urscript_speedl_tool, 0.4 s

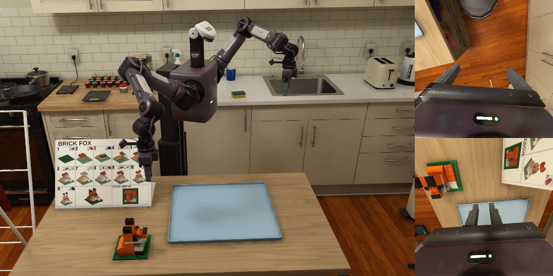R -245 782 1244, 0 100 0, -3 0 100, 24. L 402 639 1839, 0 100 0, 30 0 95, 110. Base. Camera 993, -1 44 90, 100 2 0

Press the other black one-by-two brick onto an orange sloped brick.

speedl(in_tool([-0.004, 0.013, -0.001, 0.00, 0.00, 0.00]), a=5) # right
rq_move(199) # right
speedl(in_tool([0.000, -0.002, 0.000, 0.00, 0.00, 0.00]), a=5) # left
rq_move(0) # left
set_base([0.000, 0.000, 0.000])
